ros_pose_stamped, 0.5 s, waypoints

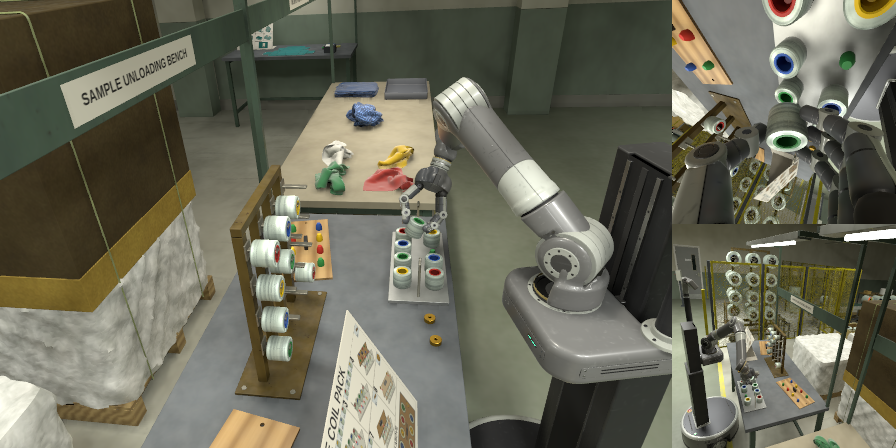R 264 -475 169, 45 38 -81, -89 30 -35, 49, tips 0 -33 175, 30 28 177, 0 39 179, -30 29 177. Base. Camera 591 766 902, -5 -87 -50, -99 9 -5
pose: {position: {x: 0.2644, y: -0.4750, z: 0.1692}, orientation: {x: -0.590, y: 0.745, z: 0.011, w: 0.312}}
gripper: {position: 0.0488}
thumb: {thumb_x: 0.0000, thumb_y: -0.0332, thumb_z: 0.1754}
index: {index_x: 0.0303, index_y: 0.0285, index_z: 0.1771}
middle: {middle_x: 0.0000, middle_y: 0.0388, middle_z: 0.1788}
ring: {ring_x: -0.0303, ring_y: 0.0286, ring_z: 0.1770}
base: {forward: 0.0000, left: 0.0000, turn_left: 0.000}

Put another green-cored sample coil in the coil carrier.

pose: {position: {x: 0.2026, y: -0.5073, z: 0.0966}, orientation: {x: -0.462, y: 0.848, z: 0.132, w: 0.223}}
gripper: {position: 0.0330}
thumb: {thumb_x: 0.0000, thumb_y: -0.0232, thumb_z: 0.1730}
index: {index_x: 0.0303, index_y: 0.0274, index_z: 0.1769}
middle: {middle_x: 0.0000, middle_y: 0.0231, middle_z: 0.1758}
ring: {ring_x: -0.0303, ring_y: 0.0276, ring_z: 0.1767}
base: {forward: 0.0002, left: 0.0000, turn_left: 0.000}
